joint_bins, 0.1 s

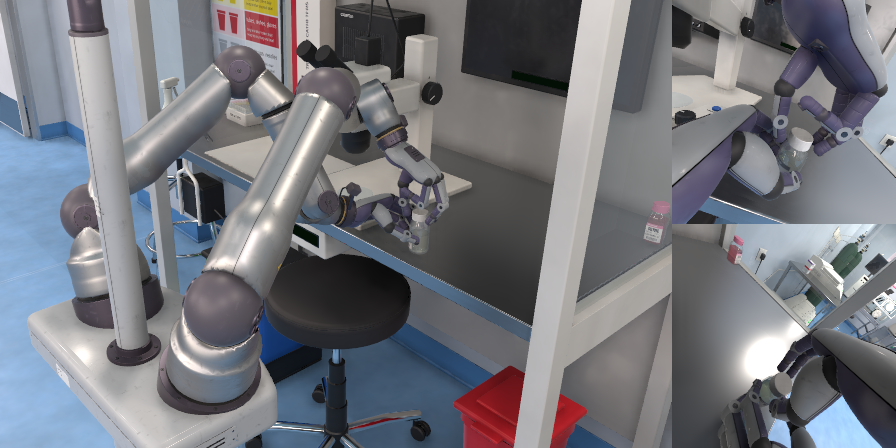R joints -31 53 78 -50 84 131, 578 -97 918, -2 0 -100, 19 -98 0, 41, tips 14 22 137, 25 81 137, 5 80 138, -11 29 79. L joints -34 54 115 24 -55 37, 576 -91 872, 44 -73 -53, -89 -43 -14, 34, tips 20 -25 137, 25 -76 138, 6 -74 136, -14 -71 134. Camera -440 -953 1528, 61 66 -44, 74 -67 1

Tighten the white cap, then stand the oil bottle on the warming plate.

128 128 128 128 128 128 97 128 129 128 128 128 128 128 128 128 128 128 129 128 128 128 128 128 128 46 128 128 128 128 128 128 128 128 128 128 128 128
